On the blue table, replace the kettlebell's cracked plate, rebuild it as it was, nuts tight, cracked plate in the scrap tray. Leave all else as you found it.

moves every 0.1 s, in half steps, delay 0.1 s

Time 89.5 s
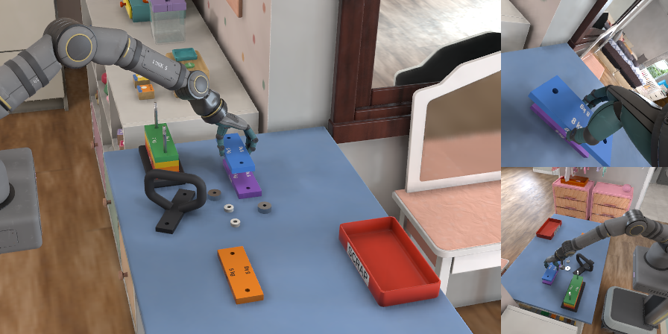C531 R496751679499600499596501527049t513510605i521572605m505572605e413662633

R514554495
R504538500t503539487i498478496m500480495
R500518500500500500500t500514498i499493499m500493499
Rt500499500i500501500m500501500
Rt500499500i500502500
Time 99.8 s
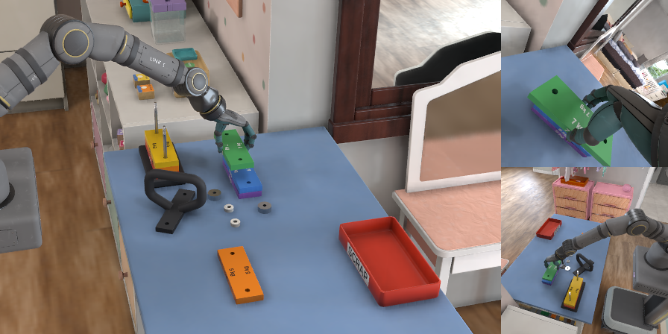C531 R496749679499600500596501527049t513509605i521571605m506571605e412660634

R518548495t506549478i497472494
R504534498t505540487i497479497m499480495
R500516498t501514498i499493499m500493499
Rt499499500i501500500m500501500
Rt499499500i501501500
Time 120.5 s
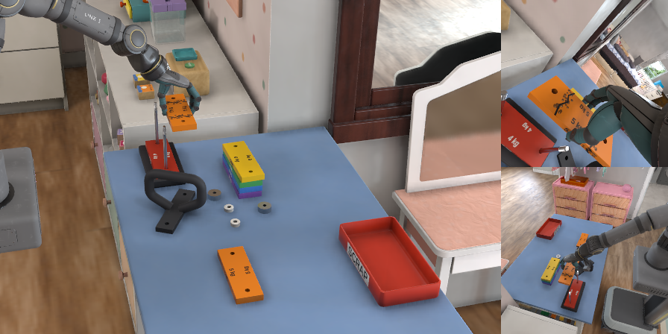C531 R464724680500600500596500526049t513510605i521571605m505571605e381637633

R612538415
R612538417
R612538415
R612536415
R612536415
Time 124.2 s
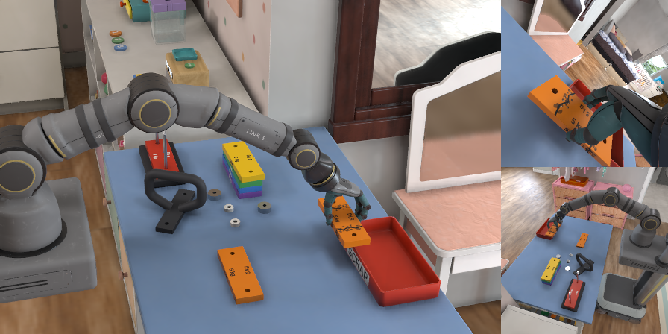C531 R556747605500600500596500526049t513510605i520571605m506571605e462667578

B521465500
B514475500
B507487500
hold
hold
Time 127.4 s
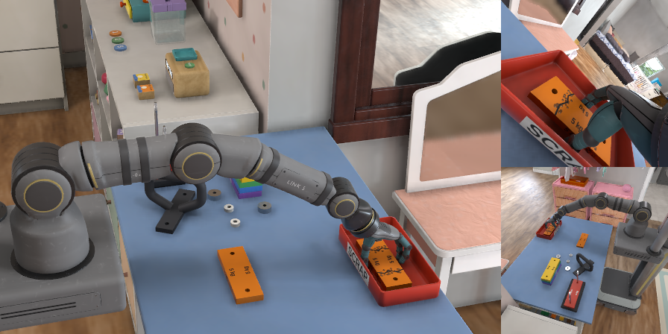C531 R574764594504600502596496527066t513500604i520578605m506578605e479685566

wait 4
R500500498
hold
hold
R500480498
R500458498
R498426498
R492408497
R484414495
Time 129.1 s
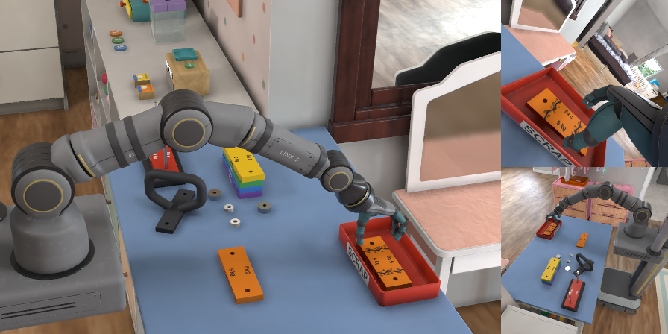C531 R570749593504600502596495527065t513501604i520578605m506578606e476668565

hold
hold
hold
B499503500
B494510500
R498498500 B488521500
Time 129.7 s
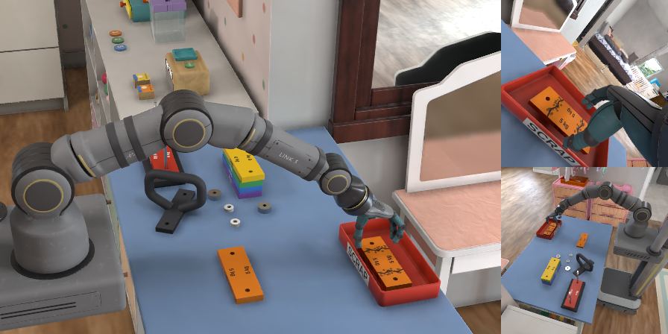C531 R569750593504600502596496527065t513501604i520578605m506578606e476668565

B481532499
B476542499
B472550499
B469555499
B467558499
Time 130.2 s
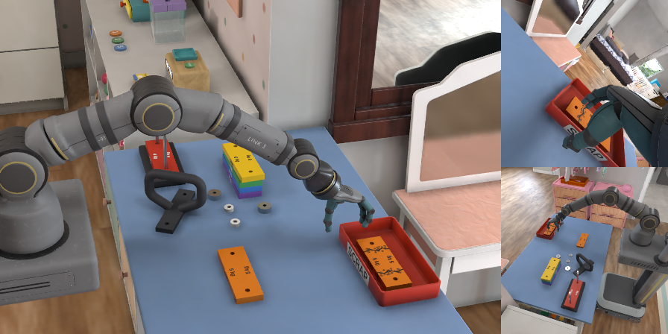C531 R553750608504600502596496527065t513501604i520578605m506578606e461668578

B466558499
B467556499
B470552499
B474546500
B479537500
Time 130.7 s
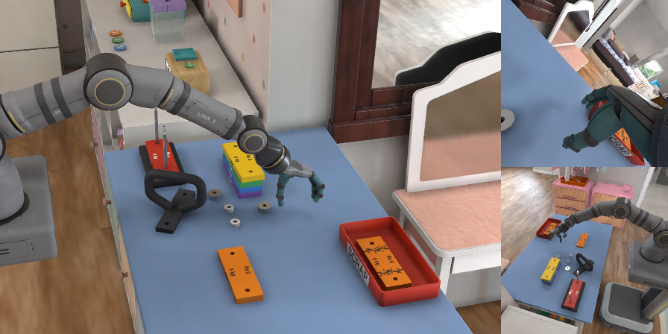C531 R529749631504600501596495527065t513501604i520578605m506578606e437668601

B485526500
B492515499
hold
hold
hold
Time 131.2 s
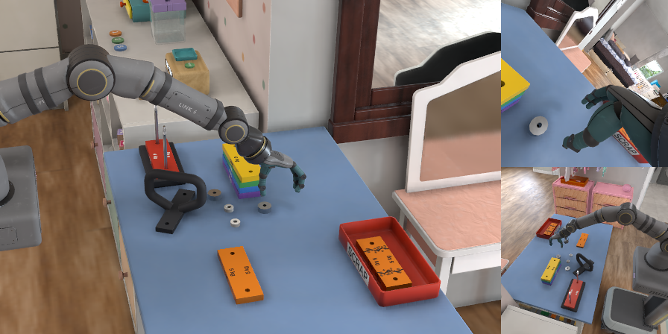C531 R521750639504600502596495526065t513501604i520578605m506578606e428668611

hold
hold
hold
hold
R492502481t500498501i500502500m500502500
R482506457
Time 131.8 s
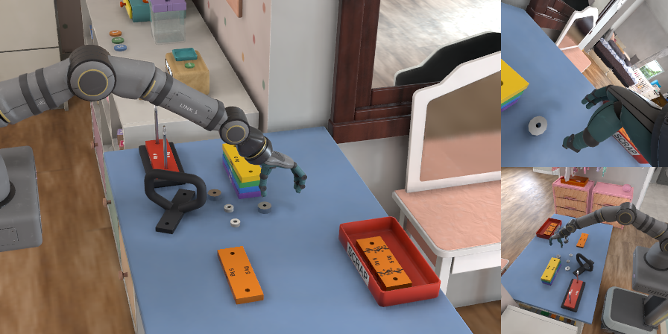C531 R522750638504600502596496527065t513501604i520578605m506578606e428668611

R468510422500500502500t500499500
R457514397
R450516378498500504500
R447518372
R445518370498500504500
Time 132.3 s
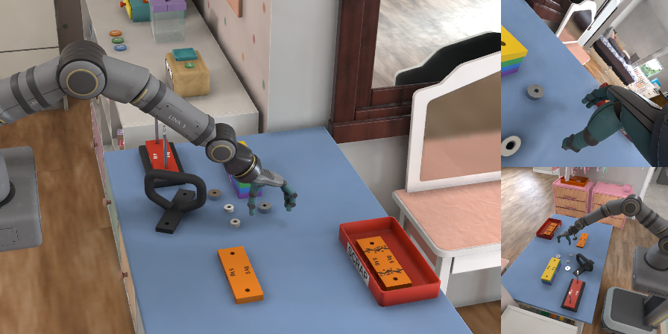C531 R514752621503600501596497526068t513499604i520580605m506580606e426661600

R445518370
R445518370500500504500
R447518372
R455516387498500504500
R462514407
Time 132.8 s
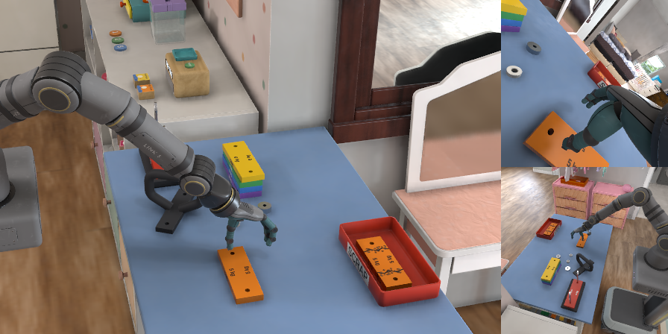C531 R503756594501600501596499526068t513499604i520580605m506580606e421657578

R475508440
hold
hold
R500500498
hold
hold
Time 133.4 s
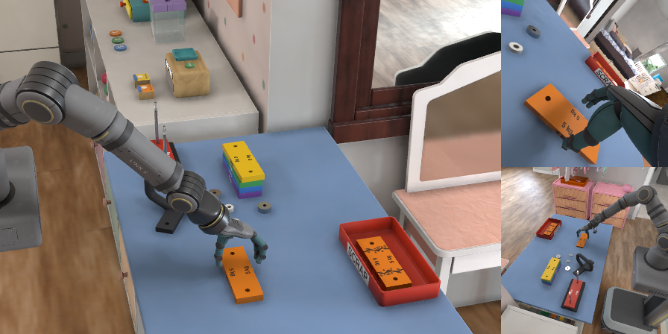C531 R499758585500600500596500526068t513499604i520580605m506580606e417658569

R502514500t500503500i500499500m500499500
R502528502t500513501i500495501m500495500
R502542502t500504500i500499500m500499500
R502544502t500498500i500499500m500499500
R502534502
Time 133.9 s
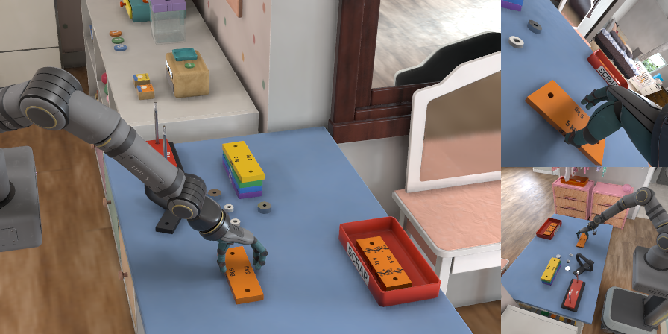C531 R500762585500600500596500526058t513506605i520577606m506577606e419660569

R502520500
hold
R500502500
hold
Rt500504500i500497500m500495500
hold
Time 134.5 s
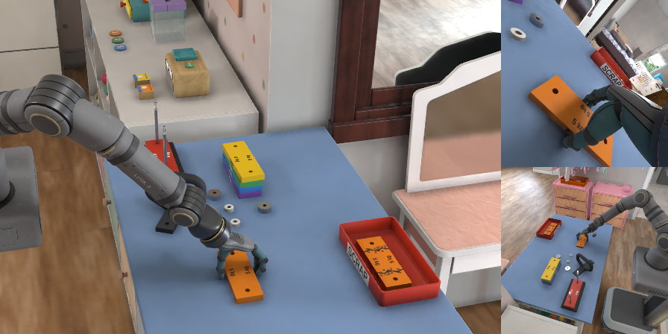C531 R500766585500600500596500526063t513501605i520577606m506577606e420663568

Ri500497500m500495500
Rt500504500i500497500m500495500
Rt500504500i500497500m500499500
Rt500504500i500496500
Rt500499500i500501500
Rt501518498i499493499m499490498
Rt502536491i499483498m499481495
Rt505549482i498474496m499474492
hold
Rt505549480i498473494m499472491
hold
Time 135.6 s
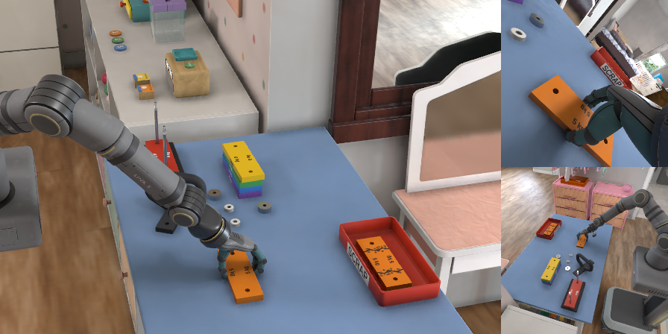C531 R500766585500600500596500526049t513509605i519571606m505571605e420663568

Rt505549479
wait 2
R500488498
R500476498
R500452500
R500426504
R491400517
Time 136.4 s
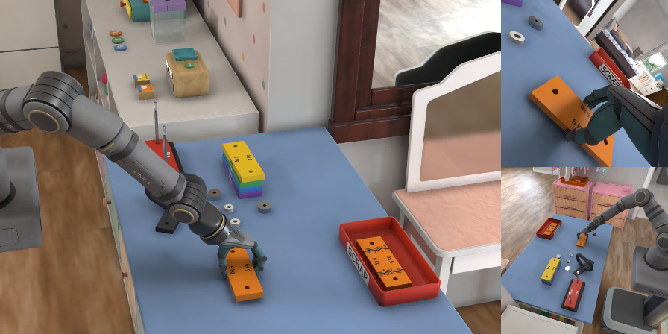C531 R500762585500600500597500526049t513509605i519571605m504571605e419662568

R483378536
R469382565
R457398590
R447424609
R444442621
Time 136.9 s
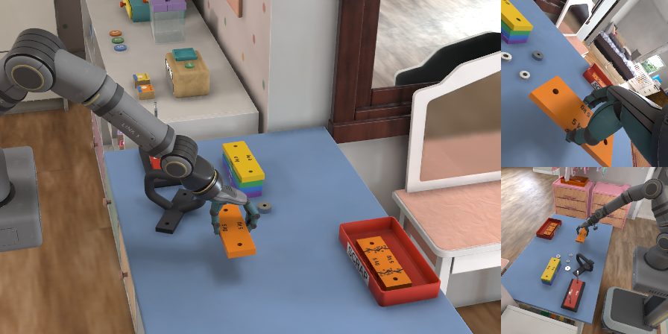C531 R495742595500600500596500526049t513509605i519571605m504571605e412646576

R440454625
R440458627
R438458625
R438458625
R438458625
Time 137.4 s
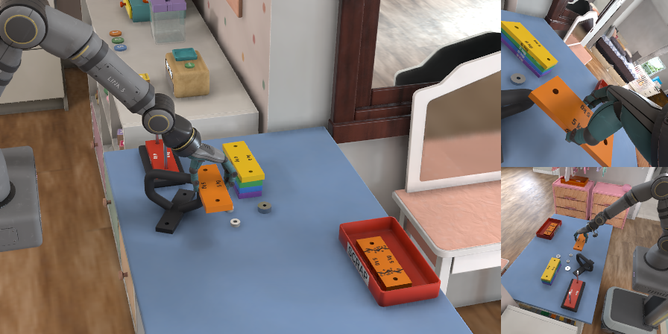C531 R483734621500600500597500526049t513509605i519571605m504571605e403635596

R440458627
R440456629
R438456629
R438456629t504549479
R438456627
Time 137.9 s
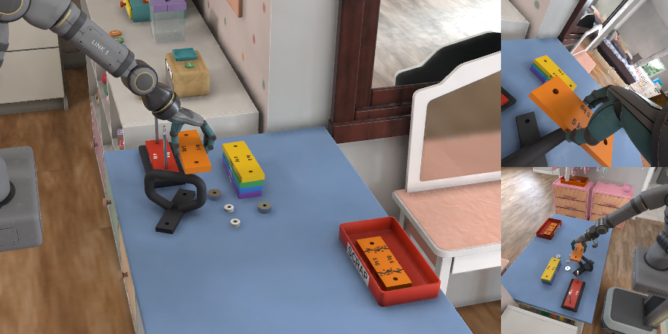C531 R470727646500600500597500526049t513509605i519571605m504571605e390631614

R438456627
R438456627
R438458627e448512548
R440460625502500500500
R443478617
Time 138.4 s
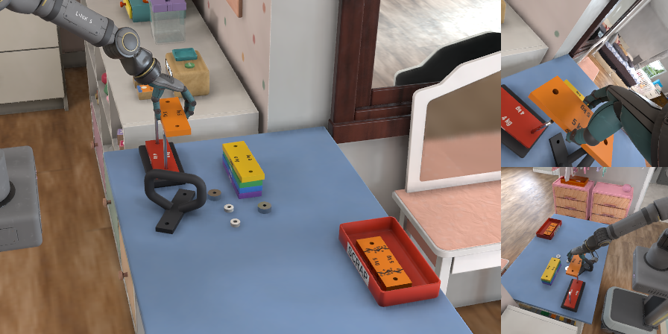C531 R458719672500600500597500526049t513509605i519571605m504571605e378631625

R450498602
R464528573
R478546544
R490542519
R497524506
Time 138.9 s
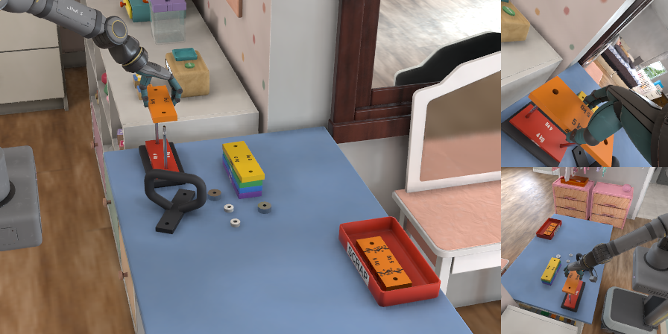C531 R450723690500600500597500526049t513509605i519571605m504571605e373637636

hold
hold
hold
hold
Rt503549479
R500492496
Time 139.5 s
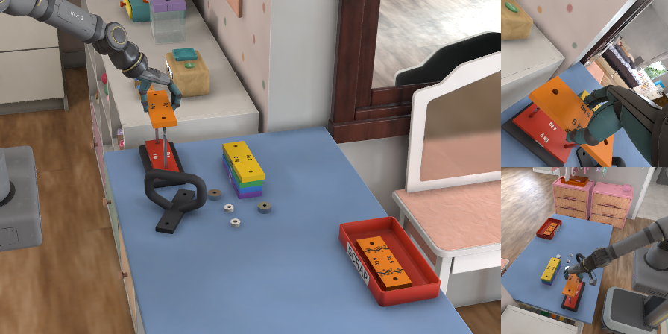C531 R450726691500600500597500526049t513509605i519571605m504571605e373639638

hold
hold
R502492496
hold
hold
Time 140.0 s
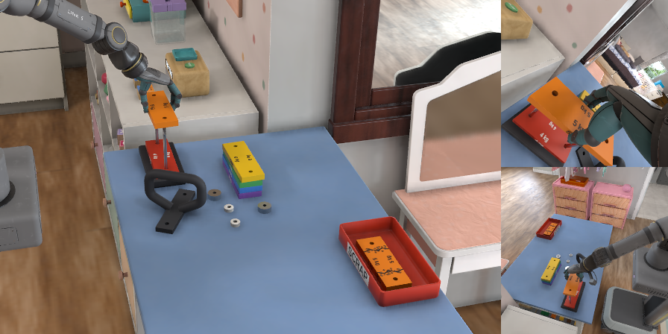C531 R450726690500600500597500526049t510509604i519570605m505571605e373638638

hold
R500494500
R500496500502504500500
R500496500502506500500t507549479
R500498500502506500500
R500500500
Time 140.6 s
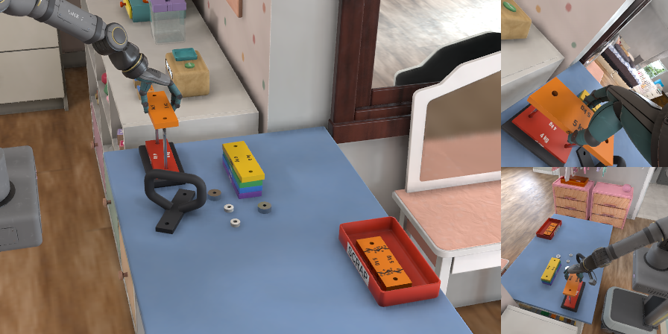C531 R450726690500600501597500525049t510509604i519570605m505571605e373639638

R500504500
R500504498500502500500
R500506498
hold
Rt508549479
